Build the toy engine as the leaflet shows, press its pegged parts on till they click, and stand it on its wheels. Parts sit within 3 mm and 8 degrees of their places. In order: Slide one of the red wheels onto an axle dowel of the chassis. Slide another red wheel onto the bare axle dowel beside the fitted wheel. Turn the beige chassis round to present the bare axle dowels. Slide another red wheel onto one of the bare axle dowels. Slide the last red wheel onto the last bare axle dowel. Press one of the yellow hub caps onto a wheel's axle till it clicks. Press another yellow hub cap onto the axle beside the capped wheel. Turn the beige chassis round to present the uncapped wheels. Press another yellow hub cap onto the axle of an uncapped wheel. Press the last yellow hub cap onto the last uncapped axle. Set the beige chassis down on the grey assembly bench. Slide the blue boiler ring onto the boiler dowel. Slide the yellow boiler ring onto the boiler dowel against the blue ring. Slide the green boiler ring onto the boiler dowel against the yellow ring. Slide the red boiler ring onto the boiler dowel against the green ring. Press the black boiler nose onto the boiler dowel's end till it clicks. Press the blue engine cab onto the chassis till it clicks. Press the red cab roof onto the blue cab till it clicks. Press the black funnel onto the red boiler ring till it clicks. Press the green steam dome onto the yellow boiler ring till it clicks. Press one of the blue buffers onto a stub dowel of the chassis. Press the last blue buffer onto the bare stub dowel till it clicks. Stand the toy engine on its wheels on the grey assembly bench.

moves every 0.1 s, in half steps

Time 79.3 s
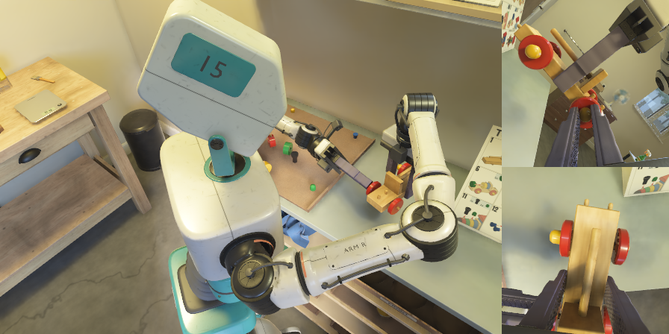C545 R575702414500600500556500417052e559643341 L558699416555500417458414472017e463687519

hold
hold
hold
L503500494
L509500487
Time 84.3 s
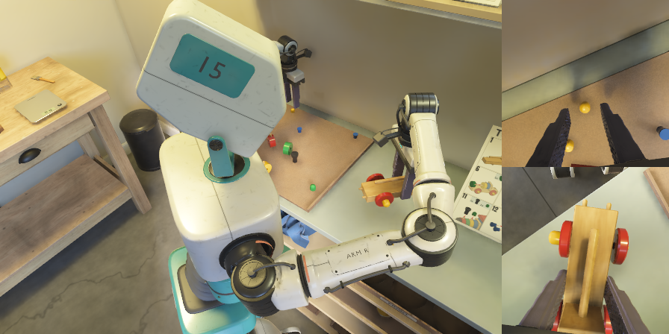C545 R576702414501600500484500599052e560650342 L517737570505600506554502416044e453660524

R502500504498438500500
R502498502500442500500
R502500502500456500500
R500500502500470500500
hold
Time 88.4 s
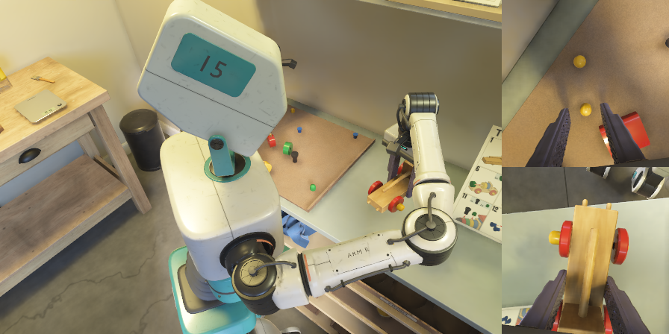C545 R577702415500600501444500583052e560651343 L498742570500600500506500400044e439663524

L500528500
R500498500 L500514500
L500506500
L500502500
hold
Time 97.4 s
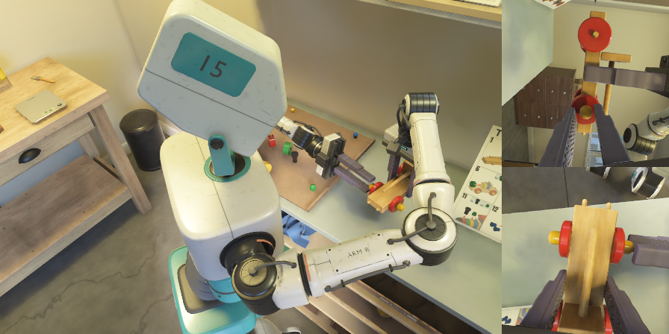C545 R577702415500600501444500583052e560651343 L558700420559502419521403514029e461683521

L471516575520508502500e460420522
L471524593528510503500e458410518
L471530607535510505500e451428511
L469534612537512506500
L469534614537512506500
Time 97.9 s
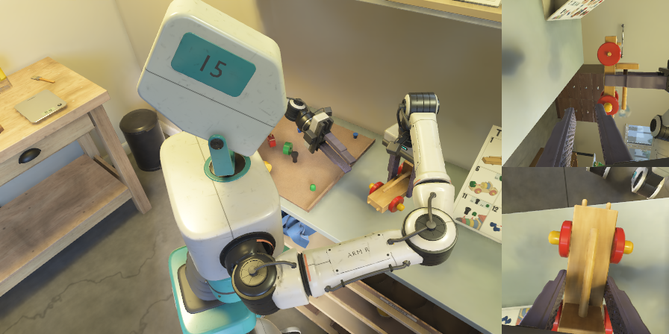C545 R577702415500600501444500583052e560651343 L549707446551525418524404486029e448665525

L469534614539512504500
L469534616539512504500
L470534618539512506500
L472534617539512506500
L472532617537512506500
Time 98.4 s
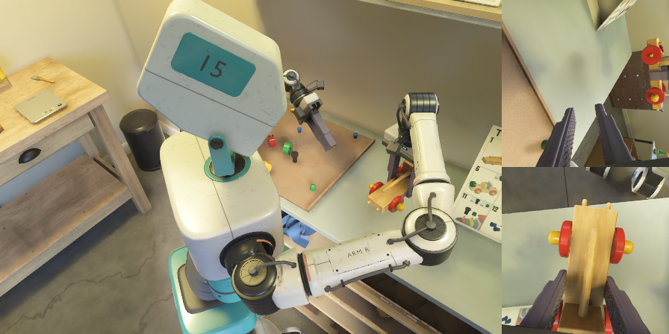C545 R577702415500600501444500583052e560651343 L540716478541555428525417451029e439662524

L470532618537512506500
L470530620539512504500e504486498
L472528619539514504500
L472528619539514504500
L470530622539512506500
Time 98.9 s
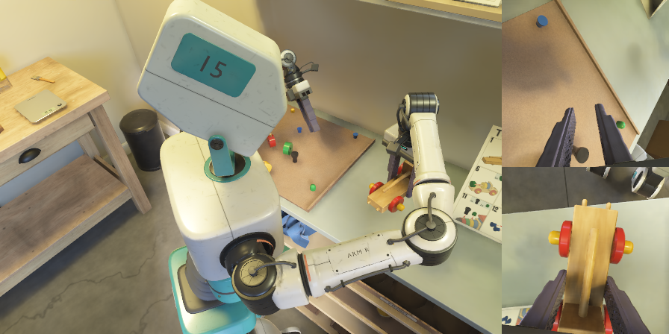C545 R577702415500600501444500583052e560651343 L531724510530579447521440423029e440660524

L470530622539512506500
L472528621539512504500
L472528623539512504500
L472526623539512504500
L474524621539512504500e516492500
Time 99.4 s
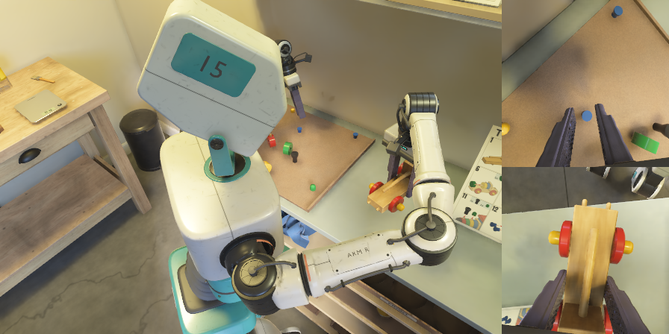C545 R577702415501600501444500583052e560651343 L522732544522594475514472405029e442659524

L474524617539512504500e514492501
L477520611537510504500e512500501
L482516584526508503500e510508501
L489510553518506502500
L497504526
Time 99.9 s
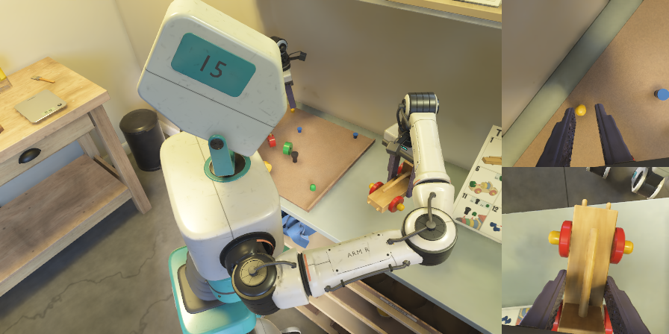C545 R577702415501600501444500583052e560651343 L516737569517599500506499400029e445659524

L501500508
hold
hold
L502512500
L502524500
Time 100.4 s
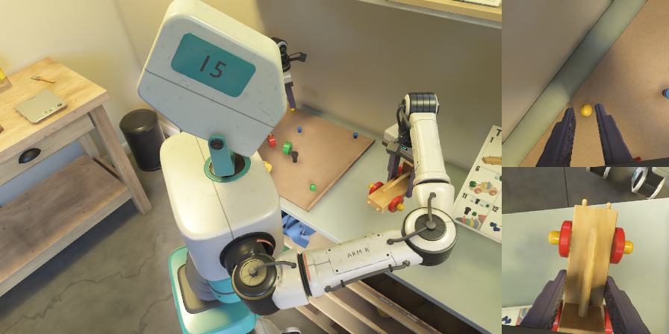C545 R577702415500600501444500583052e560651343 L516739570517599501506500400029e446660524

L502534500502500500500
L504538500
L504528500
L502514500
L500506500
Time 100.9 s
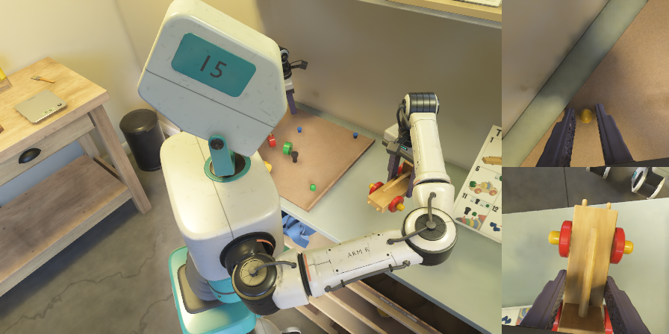C545 R577702415500600501444500583052e560651343 L517746570517599502506501400029e448661525

hold
hold
L500500500500500500471
hold
hold
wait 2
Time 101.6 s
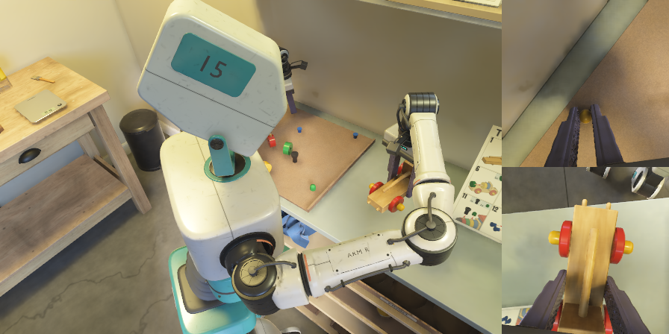C545 R577702415500600501444500583052e560651343 L517746570517598502506501400017e448662525

hold
hold
hold
L500490500
L501480494498500498500
L512470475491500495500
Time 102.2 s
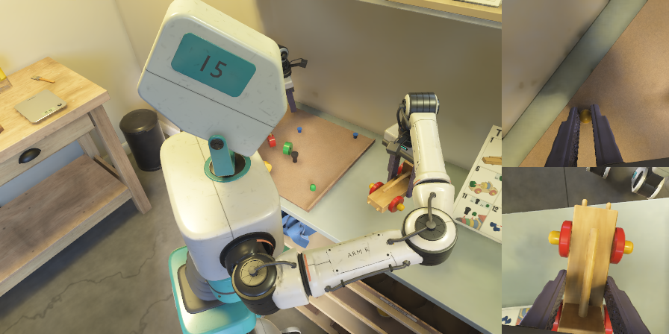C545 R577702415500600501444500583052e560651343 L517743569518598500506499400017e447661525

L523464449485500491500
L538464418478500486500
L548466395470500481500
L551468386466500477500
L552468382466500477500
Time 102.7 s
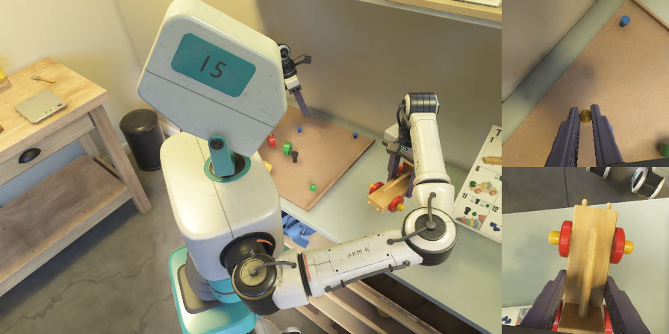C545 R577702415500600501444500583052e560651343 L530734543534591477504474403017e441661524

L554466380466500477500
L554466382466500477500e490502497
L553466384466500477500e494498499
L553464384466500477500
L553464384466500477500
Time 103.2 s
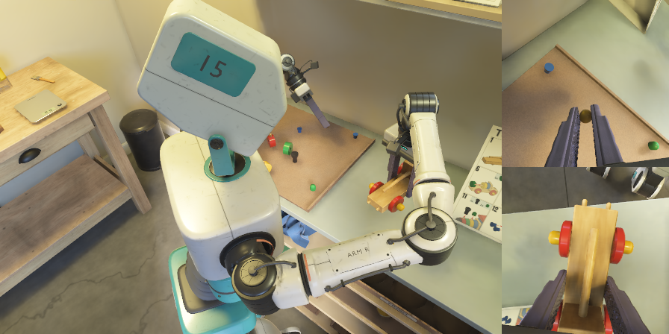C545 R577702415501600501444500583052e560650343 L545724511551571451495445416017e439662524

L553464384466500477500
L551462386465500475500
L551462386465500475500
L551462386466500477500
L551462388466498477500e538512502
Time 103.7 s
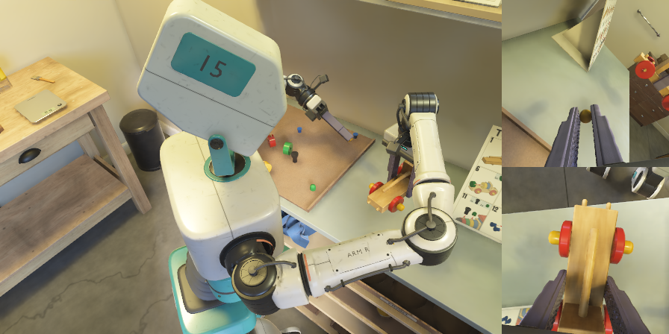C545 R577702415501600501444500583052e560651343 L559713479563539433481424438017e444665525

L551462388466498477500
L549462390468500477500
L549462390468500477500
L549462392468498477500
L546468399470498481500
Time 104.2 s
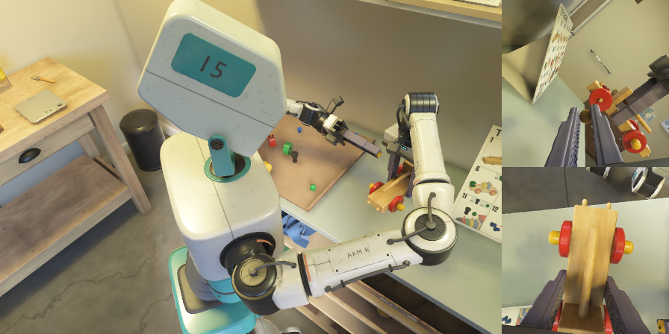C545 R577702415501600501444500583052e560651343 L573703449568503427464414463017e458677523

L541474411476498484500
L532484438485500489500
L522492464
L510498483498500498500
hold
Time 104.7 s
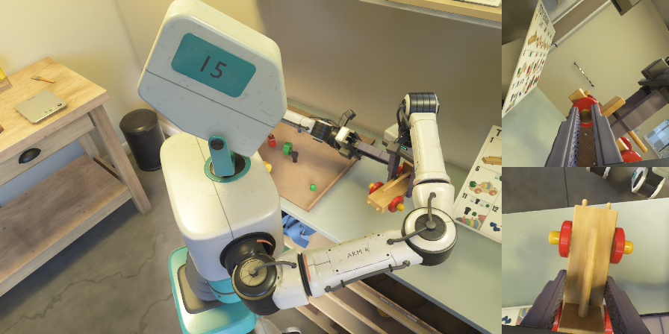C545 R577702415501600501444500583052e560651343 L580699436568491427458414472017e468689517

hold
hold
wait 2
L502498498
L504498496
L505498493
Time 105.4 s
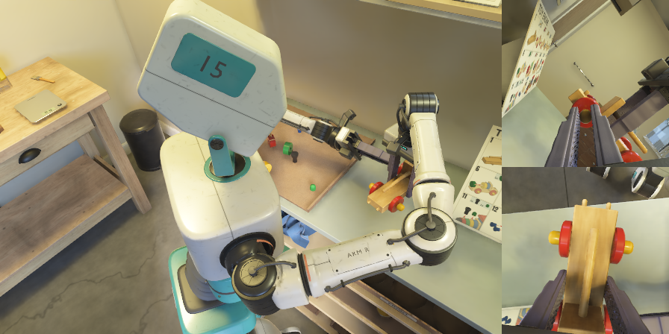C545 R577702415500600501444500583052e560651343 L580699436568491427458414472017e469689517

L505498493
L503498494
L503500494
L505500491
L505500491
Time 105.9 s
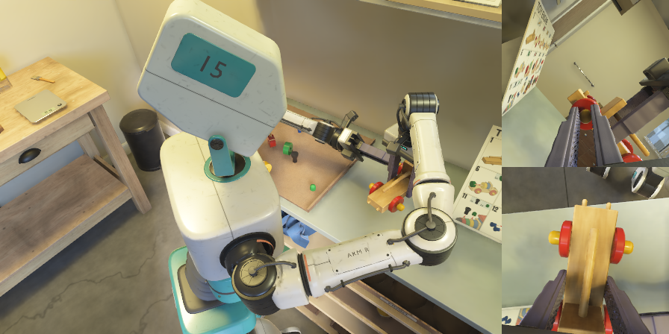C545 R577702415500600501444500583052e560651343 L582699434568491427458414472017e470690516

L505500493
L503500494
hold
hold
hold
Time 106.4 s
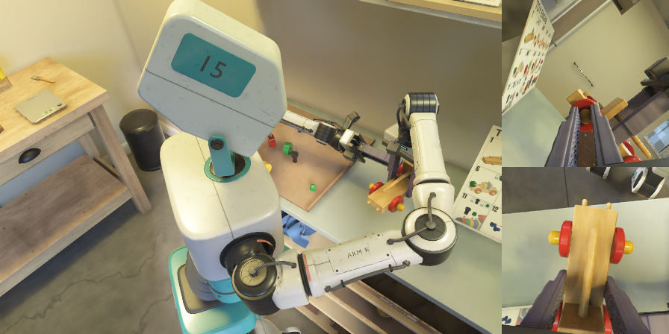C545 R577702415500600501444500583052e560651343 L583699433568491427458414472017e471690516

hold
hold
hold
hold
L503500494
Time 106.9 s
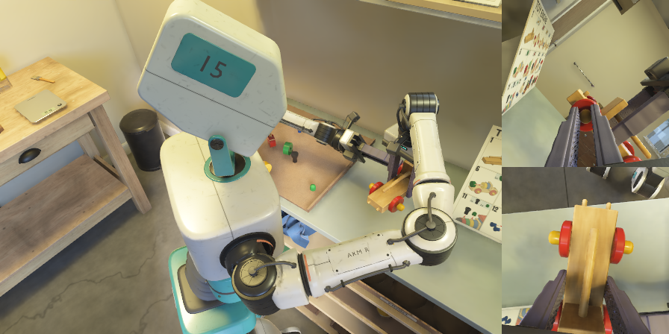C545 R577702415500600501444500583052e560651343 L583699433568491427458414472017e471690516

L507500487
L510498481
L512498475500500500500e519500492
L511498473e521502490
L509496473
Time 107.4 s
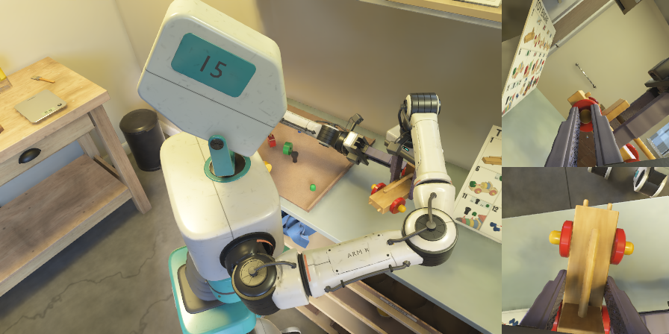C545 R578702413501600499447502585052e560650343 L585699430569491428459414471017e474691515

L504496481
L495496492
L488496503
L485498510500502500510
L489498507500502500509
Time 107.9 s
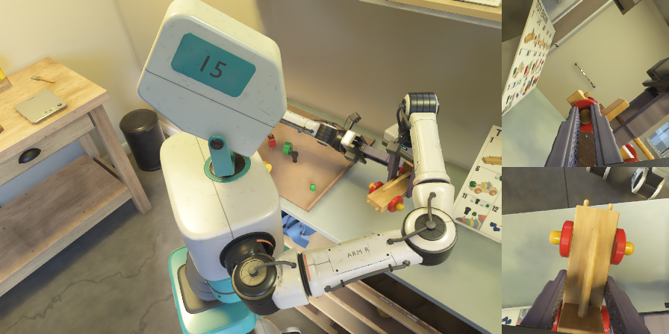C545 R576702415500600500444500583052e560651343 L583699432568491428458414471017e473690515

hold
L496500500
hold
hold
hold
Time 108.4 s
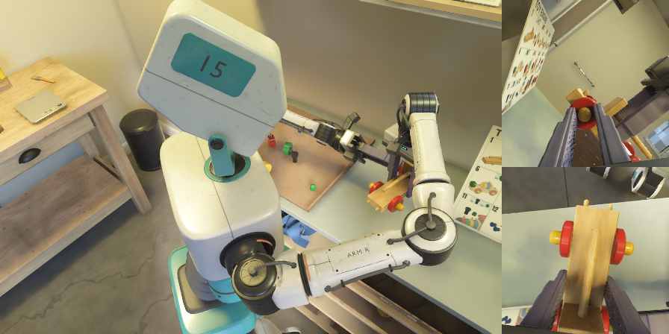C545 R577702415500600501444500583052e560651343 L583699432568491427458414472026e472690516

hold
L495500507
L487500513502500500540
L475502531504498504540
L463502548507498505540
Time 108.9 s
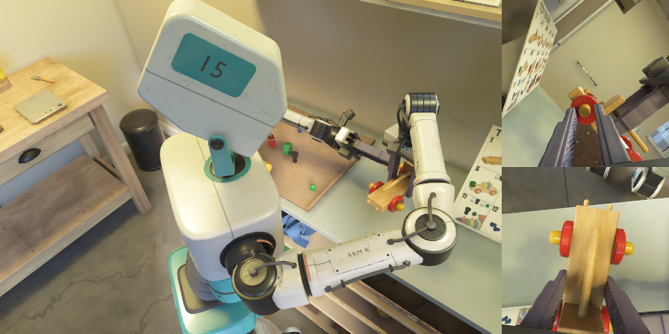C545 R577702415500600501444500583052e560651343 L579700437569494428460414469026e468688518

L447502570513498509540
L436502585520496514540
R498502502500506498500 L431500593522494516530
R498506504500512498500 L429500596524496516500
R497516508500524500500 L429500598524496518500
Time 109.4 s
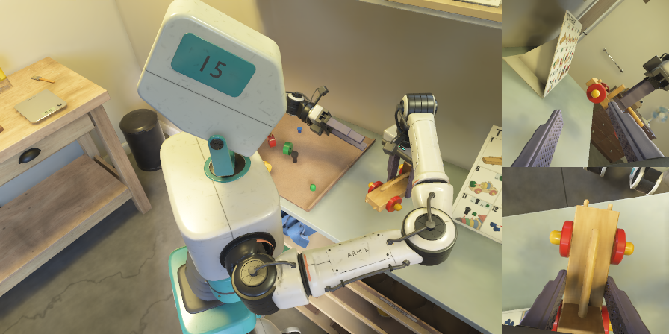C545 R576703416501600500450500587052e560651343 L560700461571517432473417451069e444669524

R495524513500538500500 L430502600524494518500
R493530515500546500500 L428506600524496518500
R494530517500548500500 L428508600524496518500
R496530517502548500500 L428514600524494520500
R494532517502548500500 L428520600524494520500
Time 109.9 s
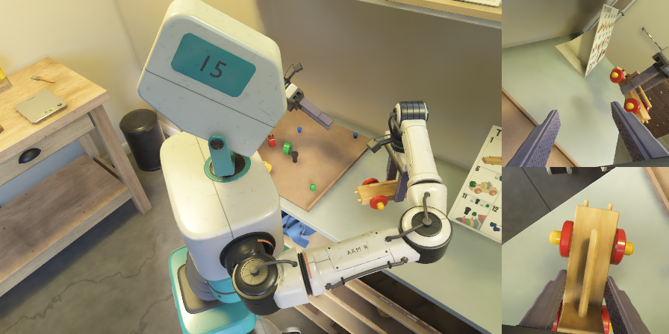C545 R575712420501600500493500600052e560654346 L540702489570543443490427433074e420666520

R494532517500550500500e499510512 L428522602524496518500e448510481
R496532517500550500500e497504514 L426522604524496518500
R494530517502548500500 L426522604524494518500
R493530515502548500500 L426522602524494518500
R495532515500550500500 L426522602524496518500
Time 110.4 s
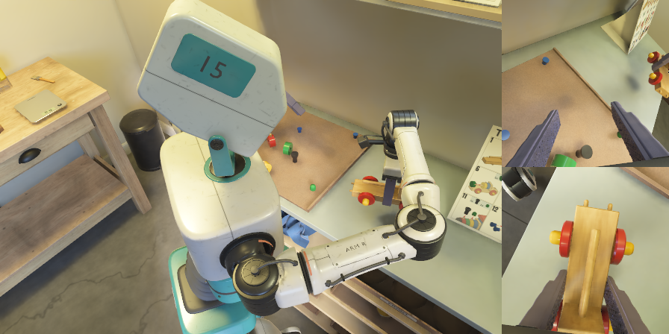C545 R573721425501600500540500592052e560657350 L519708517564565459505443418074e408668514

R496532517500550500500 L426522604524496520500
R494530519502548500500 L426522606524494520500
R494532517500550500500 L426524604524494518500e493502495
R494532517500550500500 L426528602524494518500
R494532517502548500500 L428532600524494518500
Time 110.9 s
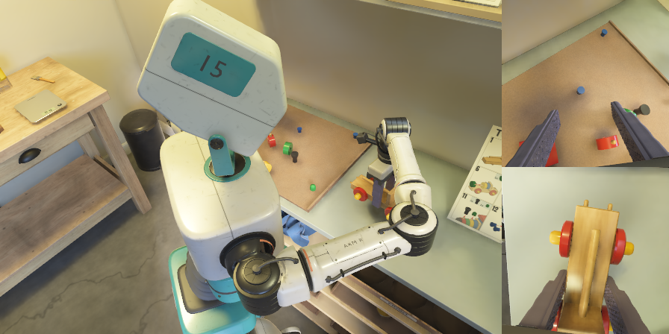C545 R571731430501600500578500562052e559662355 L498715545553582479518464408074e404667512

R493532515502548500500 L427536598524494518500
R494532517500550500500 L429538598524496516500
R496530517500550500500 L428540600524496516500e504500502
R496530517500548500500 L428538600524494518500e506502503
R495528513502540500500 L431534593522494516500e509498505
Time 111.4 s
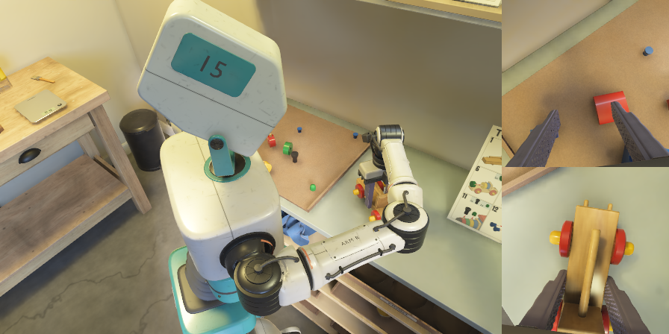C545 R570740434500600499598500520052e557667360 L478725572540592499526488404074e405666513

R495526511502530500500 L436532587520494514500e511496507
R497524506500518500500 L451526567517496512500e508498503
R500518502 L470516543513498509500
R500510500500502500500 L486506522
R500508500500502500522
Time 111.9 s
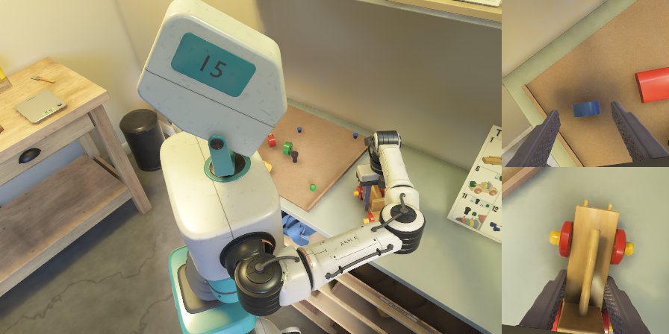C545 R569745435500600500600500508052e557670362 L468730585533594510529500404074e407665514

R500504500
hold
hold
hold
hold
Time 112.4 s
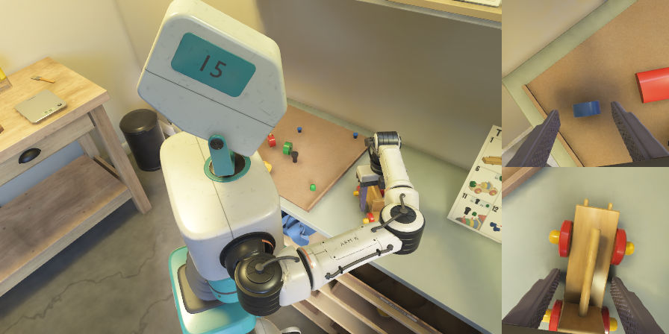C545 R569746435500600500600500508074e557670362 L468730585533594510529500404074e407665514

hold
R500500500
hold
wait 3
R500498498
hold
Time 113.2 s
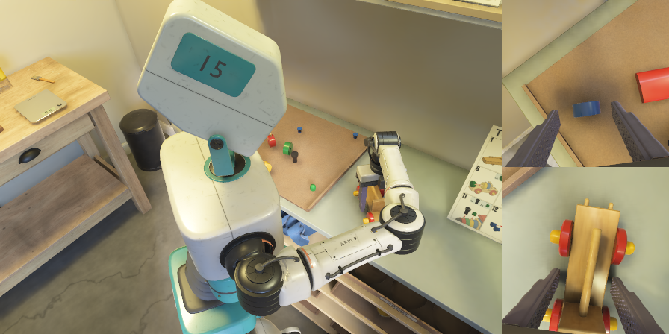C545 R569746435500600500600500508074e557670362 L468730585533594510529500404074e407665514

hold
hold
R500488500 L502510502
R500472500 L504520502500498500500
R500454498504500500500 L508534501
R500446496510500501500 L510544501
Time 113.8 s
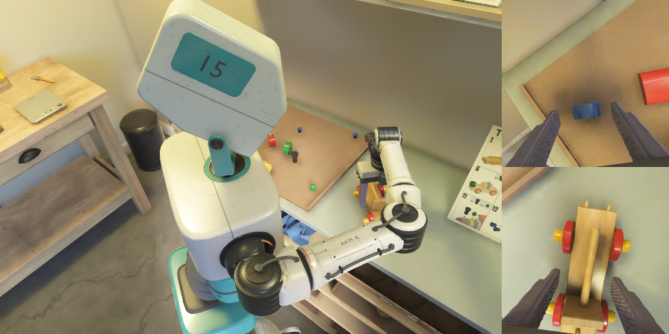C545 R569740435501600501600499508074e557667360 L469734585533594510530500405074e408665514

R501460492522500502500 L510544503
R501478488534500503500 L508536503
R500492484545500504500 L504522500
R500498482549500503500 L502512500500500500460
R498500480551500505500 L502506500500500500460
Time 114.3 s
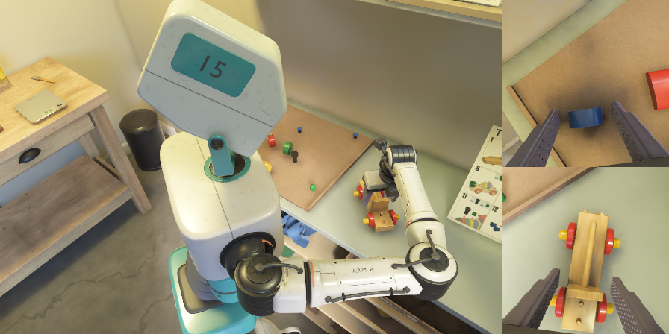C545 R570733431499594534600499507074e562671333 L470743586533594510530500405074e410666516

R498498482551500505500 L502502500500500500460
R500496480551500505500 L500500500
R500496478551500503500
R498494478551500503500 L500500500500498500460
R500494480549498505500 L500500500500498500490
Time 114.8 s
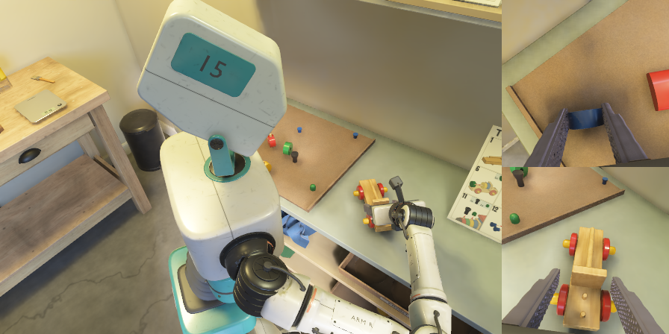C545 R569732425496566575600499507074e553685302 L471743586533594510531500405047e410666516

R502496480543500504500 L500500500500500500490
R502502482536502502500 L500500500500502500490
R501504490522500500500
R502506496510500499460
R500504500504500500460
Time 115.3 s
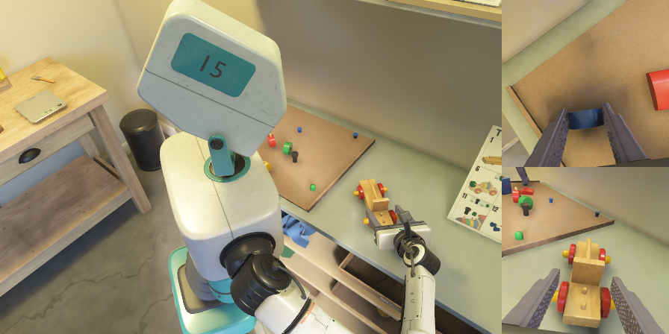C545 R570732421495543590600500506074e543695292 L471743586533594510530500405046e410666516

R500504500500500500460
R500500500500500500460
R498500500500498500480
hold
hold
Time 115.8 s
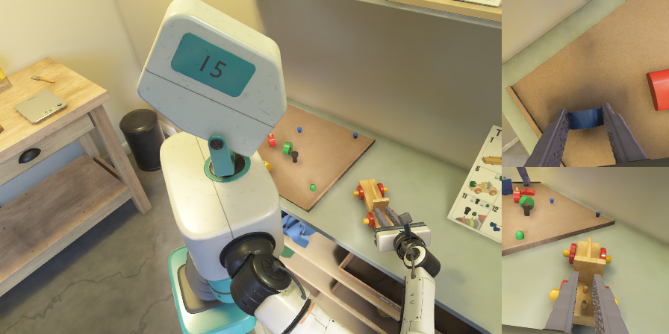C545 R570733421494543590600500507020e543696292 L471743586533594510530500405046e410666516

hold
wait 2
R500502502 L500490500
R500504504 L504482496500498500500
R501506506 L516474480500492500500
R503508508 L532472463500486500500
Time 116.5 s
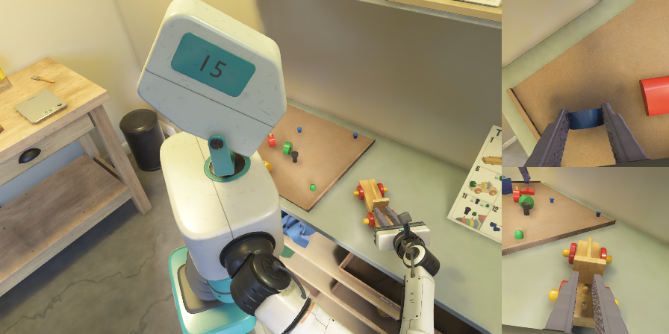C545 R570734422494543590600500507020e543696293 L473739583532594512534500406046e409665515

R503510510500500502500 L550478441500480500500e481500488
R501510512 L566488421498474500500e485500491
R501510510 L576492414498470500500e498496500
R503508510 L578492412500470500500e509496507
R503508506 L577492410500470500500e523500514
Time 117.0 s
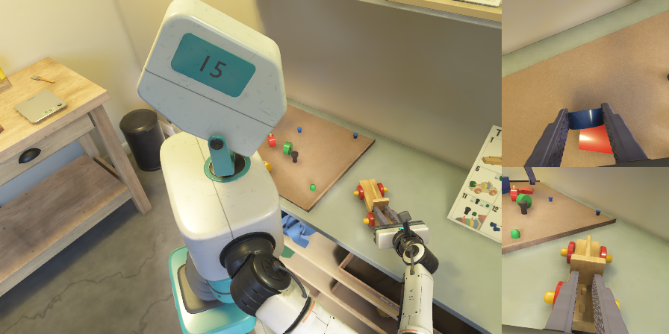C545 R571736425494543590600500507020e544698296 L493735561528594521557501418046e406664514

R500504504 L577494410498470498500
R500502502502500500500 L577494410498468498500
L575492410498468500500
R500500500 L575494410498470500500
L575494410498470498500
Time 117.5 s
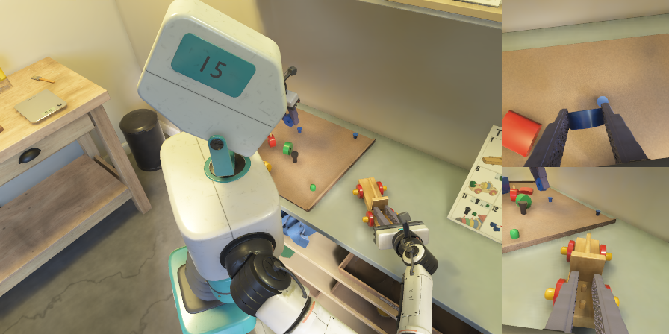C545 R571737425494542591600500507020e544699296 L514734536521594527578500438046e423665521

L575492410498468498500
L575492410500468500500e624502516
L575494410500470500500e633498505
L576492412500470500500e632496493
L575492410500470500500
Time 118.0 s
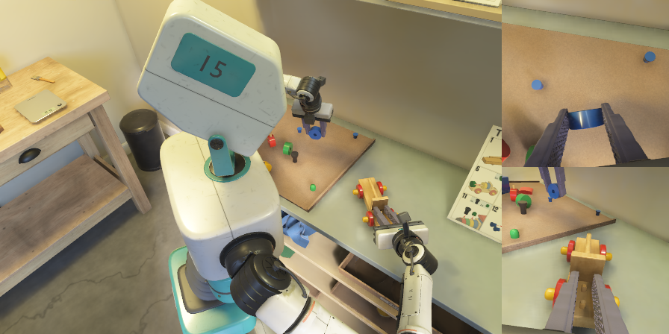C545 R571737426494542591600500507020e544699296 L536731511512594532593501464046e457665524

L575492408498470498500
L575494408500468498500
L575494408500470500500
L575492408500470500500
L575492408500470498500e605494421
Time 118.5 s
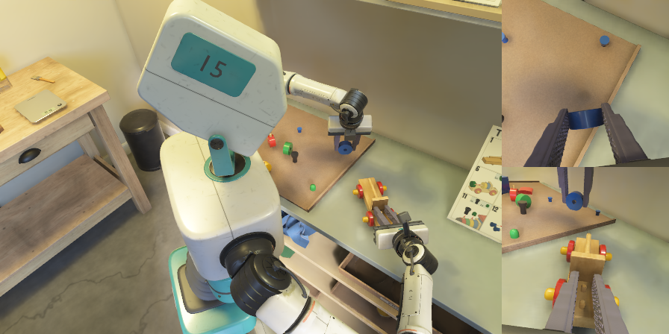C545 R571737426494542590600500507020e544699296 L557729486502594534600501493046e492666509

L567498411500474498500
L556506414500480498500
L536518422500488498500
L519528434500494498500
L509526451
